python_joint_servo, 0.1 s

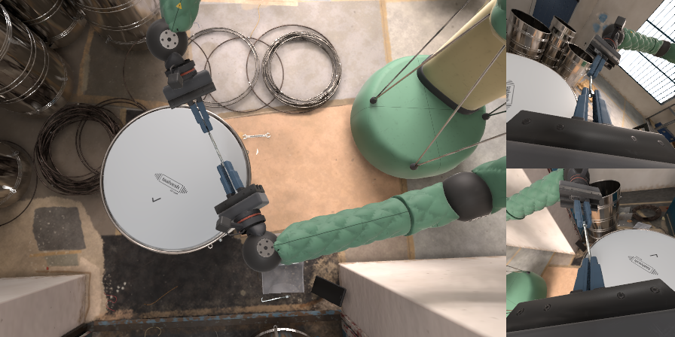R joints 53 76 -73 97 -39 43 -83, 734 -461 747, 33 78 -53, 92 -39 0, 2. L joints 40 -12 -32 60 91 -80 126, 778 -356 754, -38 -91 -16, -87 29 40, 9. Torso joints 572. Camera 827 -228 1534, -12 -10 -99, -68 74 1
right.servo_j([0.918, 1.329, -1.278, 1.699, -0.682, 0.746, -1.454])
right.gripper.move(0.002)
left.servo_j([0.706, -0.208, -0.560, 1.053, 1.588, -1.403, 2.193])
left.gripper.move(0.009)
torso.move(0.572)

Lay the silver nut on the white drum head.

right.gripper.move(0.000)
left.servo_j([0.705, -0.209, -0.555, 1.050, 1.589, -1.408, 2.656])
left.gripper.move(0.006)
